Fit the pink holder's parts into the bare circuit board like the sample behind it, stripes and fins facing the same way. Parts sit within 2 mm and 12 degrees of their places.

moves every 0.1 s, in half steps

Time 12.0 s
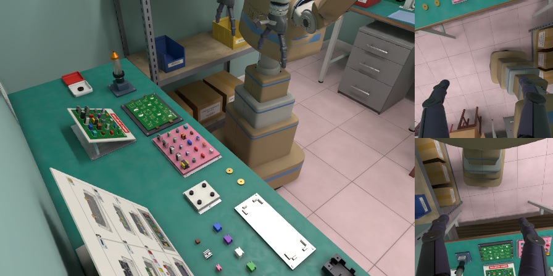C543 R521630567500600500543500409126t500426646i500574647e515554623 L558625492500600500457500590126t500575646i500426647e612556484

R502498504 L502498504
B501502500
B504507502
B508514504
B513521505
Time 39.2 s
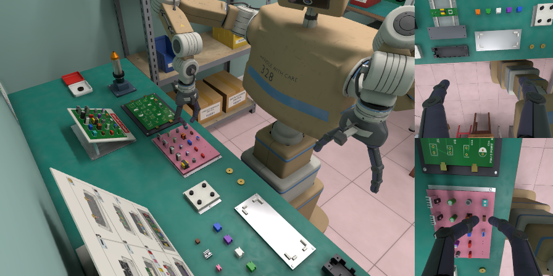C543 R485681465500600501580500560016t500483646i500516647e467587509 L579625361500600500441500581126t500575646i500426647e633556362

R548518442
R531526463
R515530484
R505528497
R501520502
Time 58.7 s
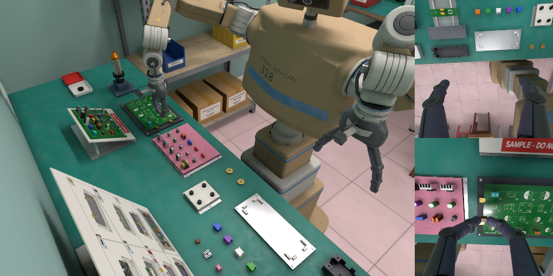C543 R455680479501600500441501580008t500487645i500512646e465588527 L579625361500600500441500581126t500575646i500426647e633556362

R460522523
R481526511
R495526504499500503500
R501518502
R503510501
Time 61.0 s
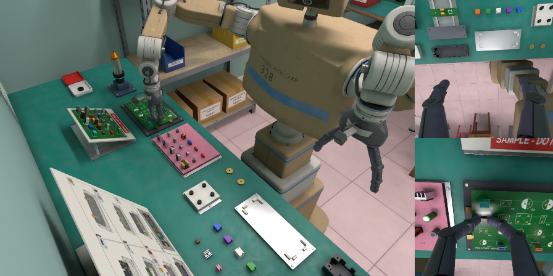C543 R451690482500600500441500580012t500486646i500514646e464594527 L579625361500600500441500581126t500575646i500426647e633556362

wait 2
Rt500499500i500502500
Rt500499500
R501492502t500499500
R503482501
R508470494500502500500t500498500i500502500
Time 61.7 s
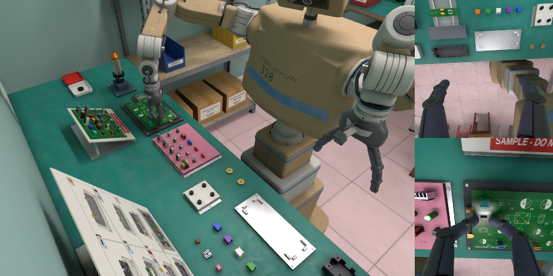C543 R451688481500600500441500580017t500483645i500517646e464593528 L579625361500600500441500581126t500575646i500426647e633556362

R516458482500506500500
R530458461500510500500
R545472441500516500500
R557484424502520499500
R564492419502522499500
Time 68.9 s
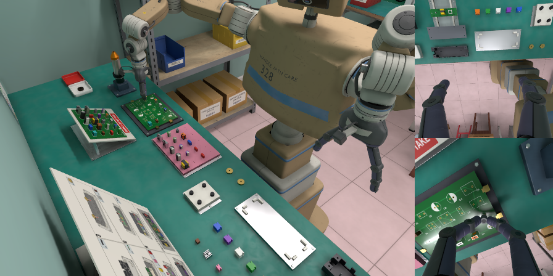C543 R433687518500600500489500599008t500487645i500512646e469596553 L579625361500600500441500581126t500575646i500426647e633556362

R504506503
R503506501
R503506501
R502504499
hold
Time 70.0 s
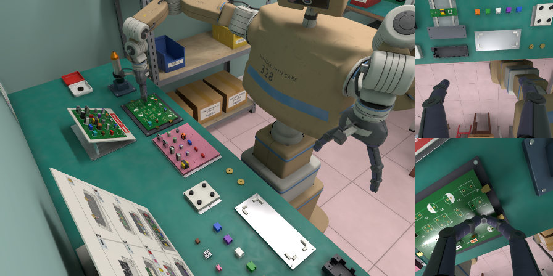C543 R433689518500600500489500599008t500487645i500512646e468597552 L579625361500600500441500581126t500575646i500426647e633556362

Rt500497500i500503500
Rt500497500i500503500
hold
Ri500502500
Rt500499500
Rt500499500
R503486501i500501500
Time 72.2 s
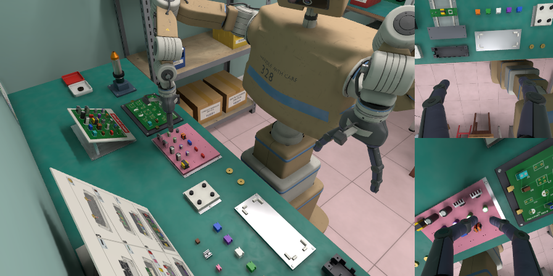C543 R469680458500600501489499599021t500481646i500518647e467590507 L579625361500600500441500581126t500575646i500426647e633556362

R550514423
R536522441
R519528469
R508530489
R503526501
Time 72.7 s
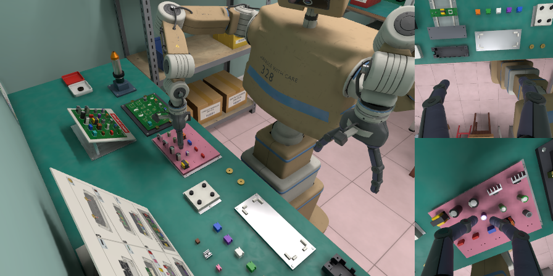C543 R477686444500600501489499599021t500481646i500518647e471595492 L579625361500600500441500581126t500575646i500426647e633556362

R501516502
hold
hold
hold
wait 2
R500498504
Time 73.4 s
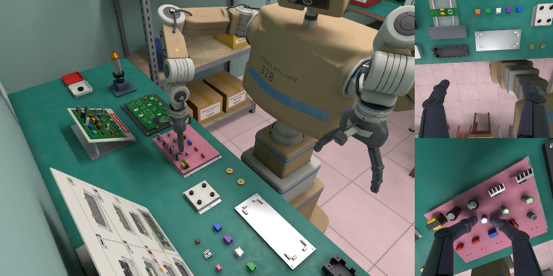C543 R478689444500600500489500599021t500481646i500518647e471597492 L579625361500600500441500581126t500575646i500426647e633556362

R498498505
hold
hold
hold
Rt500504500i500495500
hold
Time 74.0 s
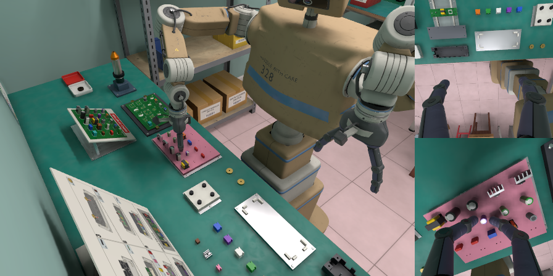C543 R477689444500600500489500599017t500483646i500516647e471597492 L579625361500600500441500581126t500575646i500426647e633556362

Rt500504500i500495500
Rt500504500i500495500
Rt500504500i500495500
Rt500499500i500499499
Rt500502499i500494497
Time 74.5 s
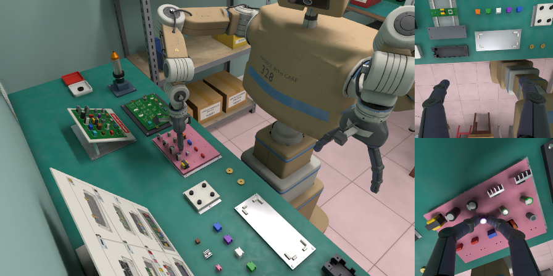C543 R477689444500600500489500599011t500485646i500512647e471597492 L579625361500600500441500581126t500575646i500426647e633556362

Rt500506497i500489495
Rt500509496i500488495
hold
R500492504t500508497
R500482504
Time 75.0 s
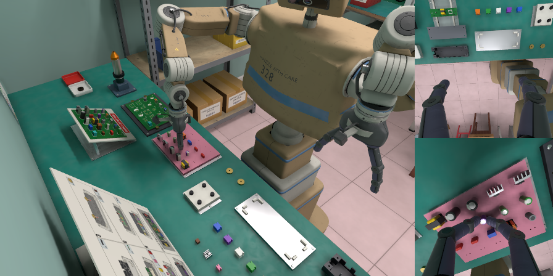C543 R477689444500600500489500599008t500486645i500511646e471596492 L579625361500600500441500581126t500575646i500426647e633556362

R497470508
R495456518
R484456541e490466540
R470464567e486456564
R457478591e480470585
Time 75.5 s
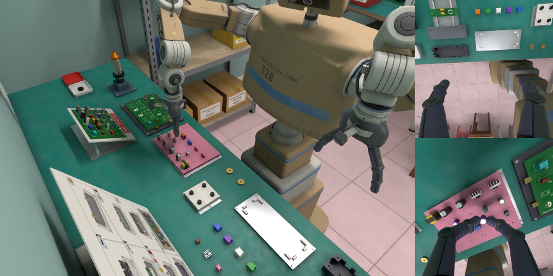C543 R472679455500600500488500599008t500486645i500511646e469588502 L579625361500600500441500581126t500575646i500426647e633556362

R450488605e478488599
R448496611e482500603
R447498613e491502604
R446498616e499504606
R446498616
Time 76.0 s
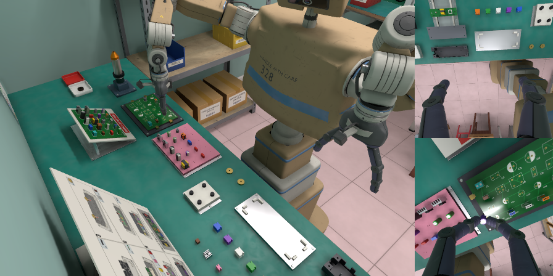C543 R458679485500600499489501599008t500486645i500511646e465587531 L579625361500600500441500581126t500575646i500426647e633556362

R449498612
R447498613
R447498613
R447498609
R454504595
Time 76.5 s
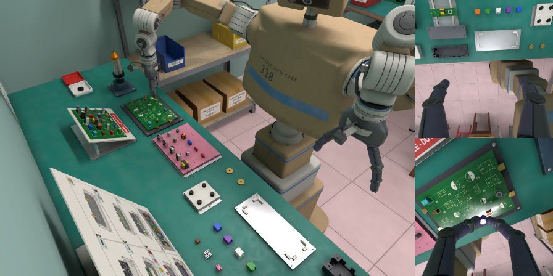C543 R445679512501600499489501599008t500486645i500511646e471592555 L579625361500600500441500581126t500575646i500426647e633556362

R465512576
R477520550
R490526525
R499524507
R503516501
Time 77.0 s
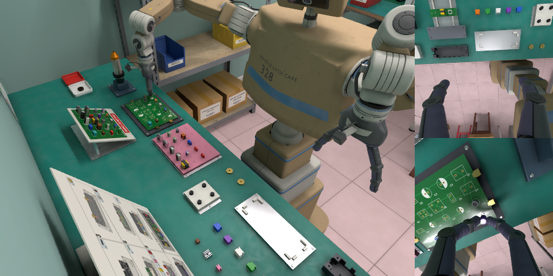C543 R439686524500600500488500599008t500486645i500511646e472597561 L578625361500600500441500581126t500575646i500426647e633556362

R502508499
R502502499
hold
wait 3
R504496498
hold
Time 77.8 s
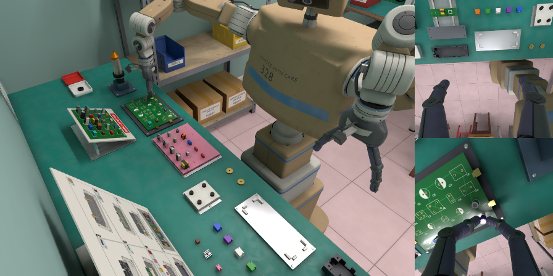C543 R439687523500600500489500599008t500486645i500511646e472597560 L579625361500600500441500581126t500575646i500426647e633556362

R504496498
hold
hold
hold
R502500499
R503504501
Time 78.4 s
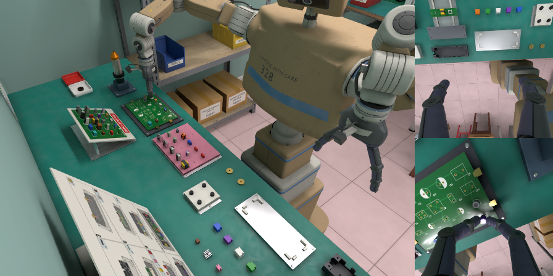C543 R439687523500600500489500599008t500486645i500511646e472597560 L579625361500600500441500581126t500575646i500426647e633556362

R501506502
R501506502
R503504501
R503504501
hold
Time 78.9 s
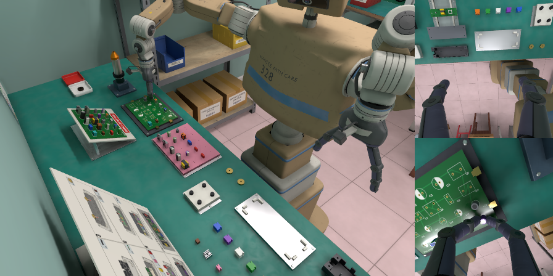C543 R439689523500600500489500599008t500486645i500511646e472598560 L579625361500600500441500581126t500575646i500426647e633556362

hold
hold
Rt500504498i500495498
Rt500499500i500499500
Rt500498500i500502500
Rt500497500i500503500
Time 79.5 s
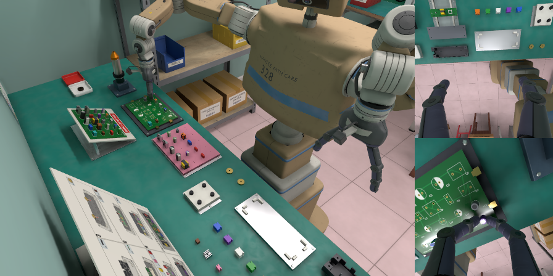C543 R439689523500600500489500599010t500485645i500512646e472598560 L579625361500600500441500581126t500575646i500426647e633556362

hold
Rt500499500
R504492498i500503500
R504482498
R507468492500504500500t500499501
R516458477500508500500
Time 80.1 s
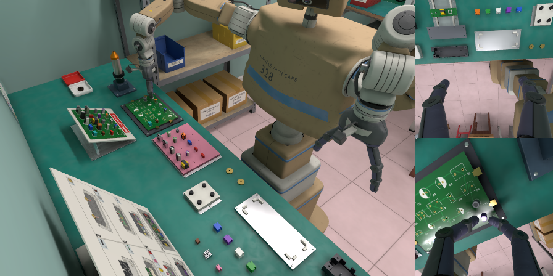C543 R440686523500600500490500599017t500483646i500516646e472597560 L578625361500600500441500581126t500575646i500426647e633556362

R530460455500518500500t500501500i500497500
R545474432500528500500t500505498i500492498e487480468
R558486413500536500500t500501500i500500501e481476449
R563492404500538500500i500503501
R565496399499542498500
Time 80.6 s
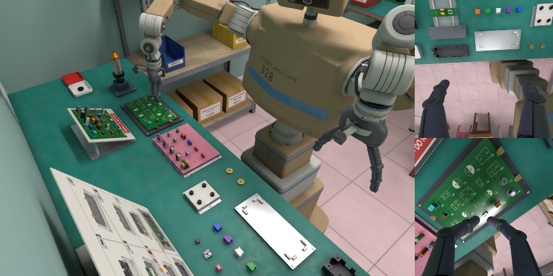C543 R451680504499600500515500599014t500484646i500514646e469592550 L579625361500600500441500581126t500575646i500426647e633556362

R565498399499542498500
R564498401499542498500
R566496400497544499500e490488403
R564496401497542499500
R565496399498542501500
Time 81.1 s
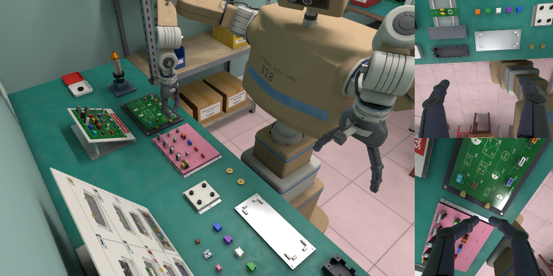C543 R468680476500600500552500586016t500483646i500516647e465589525 L579625361500600500441500581126t500575646i500426647e633556362

R564500401500542500500
R564502406499542498500e522494392
R555510419497536499500e527494408
R541518437498528501500e524508425
R526526461497518499500
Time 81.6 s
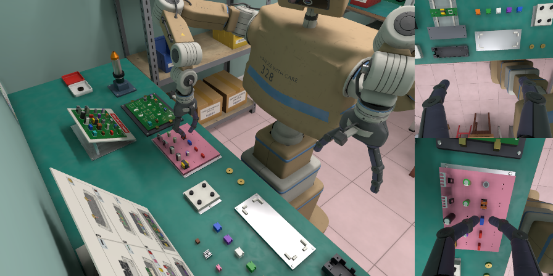C543 R483683452499600501578500563016t500483646i500517647e470589498 L579625361500600500441500581126t500575646i500426647e633556362

R513530481497508499500
R505528496
R501520502500502500500
R501510502
R501504502
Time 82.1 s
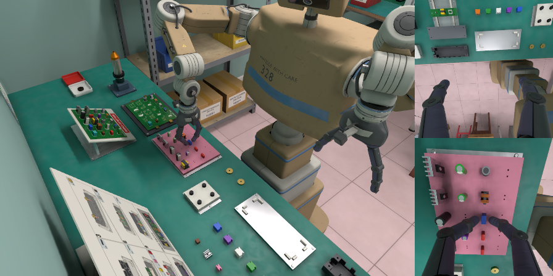C543 R485689450500600501580500560016t500483646i500517647e470594494 L579625361500600500441500581126t500575646i500426647e633556362

hold
hold
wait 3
R500498504
R498498505
R500498504
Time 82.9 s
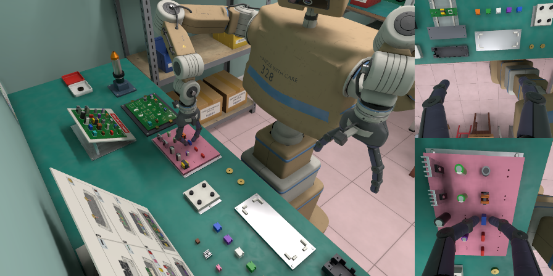C543 R485690450500600500580500560016t500483646i500517647e470594494 L579625361500600500441500581126t500575646i500426647e633556362

hold
hold
Rt500505500i500495500
hold
Rt500505500i500494500
Rt500505500i500494500
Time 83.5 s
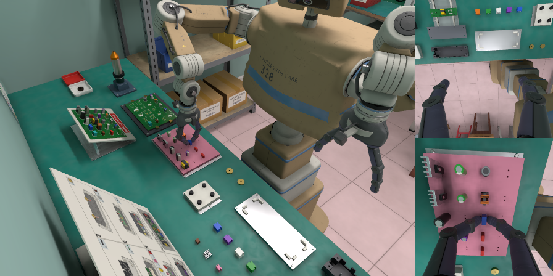C543 R485690450500600500580500560008t500488646i500513647e470594494 L579625361500600500441500581126t500575646i500426647e633556362

Rt500503500i500497500
Rt500503498i500495497
Rt500506497i500490495
Rt500508496i500486493
R501496502i500487494
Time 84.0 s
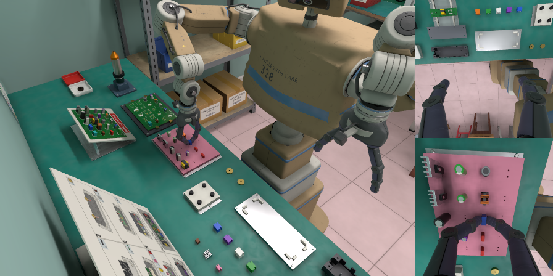C543 R485690450500600500580500560004t500489646i500510646e470594494 L579625361500600500441500581126t500575646i500426647e633556362

R501486502
R498474505t500508497
R492462511
R480454518
R457460536
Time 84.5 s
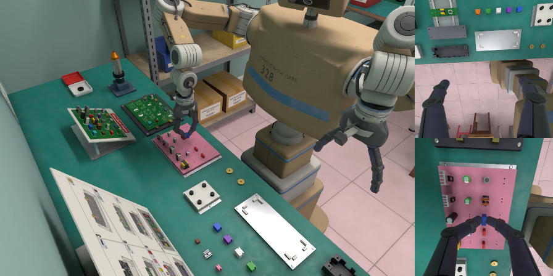C543 R483682451500600500580500560004t500490646i500510646e470589498 L579625361500600500441500581126t500575646i500426647e633556362

R435472550
R415484564
R408494572e485496571
R406498573e490498567
R404498574e492502559
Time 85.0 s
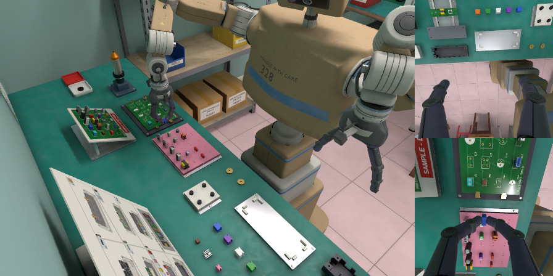C543 R458679470501600500580499560004t500490646i500510646e466587517 L579625361500600500441500581126t500575646i500426647e633556362

R406498573e495504551
R413500568
R429508556
R448516540
R471524523
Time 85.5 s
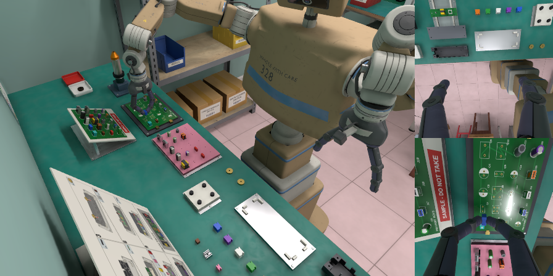C543 R439682485501600500580499560004t500490646i500510646e465589527 L579625361500600500441500581126t500575646i500426647e633556362

R489528510
R499522503
R503514501e496520500
R503506501
hold
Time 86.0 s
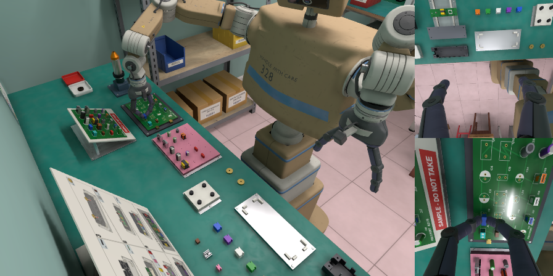C543 R438687485500600500580500560004t500490646i500510646e464594527 L579625361500600500441500581126t500575646i500426647e633556362

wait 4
R502496499
hold
hold
R503498501
hold
hold
R503502501
R503506501
R501506502
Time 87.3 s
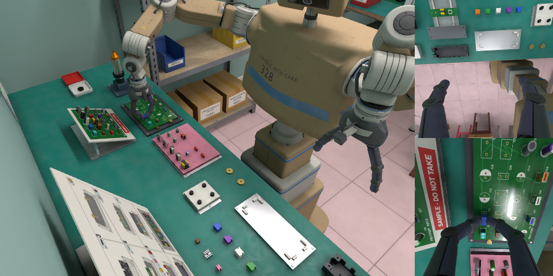C543 R438688485500600500580500560004t500490646i500510646e463594527 L579625361500600500441500581126t500575646i500426647e633556362

R501504502
R503504501
R503504501
hold
Rt500509496i500488495
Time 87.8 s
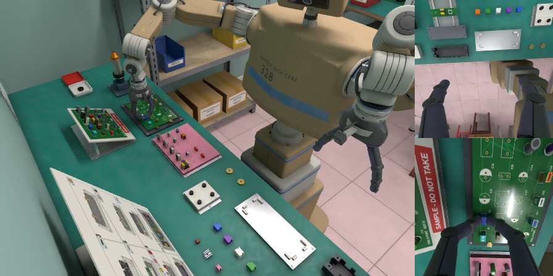C543 R438689485500600500580500560004t500490646i500510646e463595527 L579625361500600500441500581126t500575646i500426647e633556362

R503498501498500501500
hold
hold
Rt500506497i500491497
Rt500502499i500497499
